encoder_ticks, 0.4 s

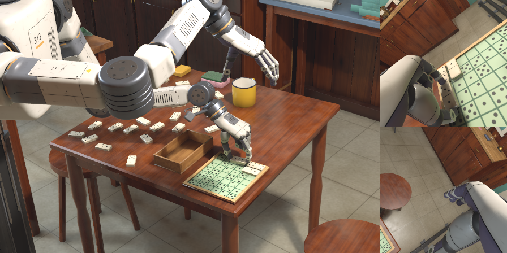R joints 90 14 -76 86 -126 91 -113, 625 17 375, 0 0 -100, 100 0 0, 96, tips 15 -12 123, 21 106 124, 4 106 125, -13 107 122, -28 104 102. L joints 12 13 -7 90 32 -56 -25, 589 194 29, 16 -7 -98, -88 45 -17, 30, tips 15 -15 124, 15 -75 125, 6 -45 63, -10 -42 56, -22 -42 51. Torso joints 736. Base. Camera 687 -1289 983, -14 86 -49, 99 13 -5
3072,2204,1186,3024,614,3082,764,96,15,-12,123,21,106,124,4,106,125,-13,107,122,-28,104,102,2182,2195,1974,3071,2409,1408,1767,30,15,-15,124,15,-75,125,6,-45,63,-10,-42,56,-22,-42,51,736,0,0,2048

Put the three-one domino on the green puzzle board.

3072,2204,1186,3024,614,3082,764,96,15,-12,123,21,106,124,4,106,125,-13,107,122,-28,104,102,2183,2198,1976,3068,2413,1409,1765,37,14,-9,124,15,-80,126,6,-45,63,-11,-42,56,-22,-42,50,736,0,0,2048
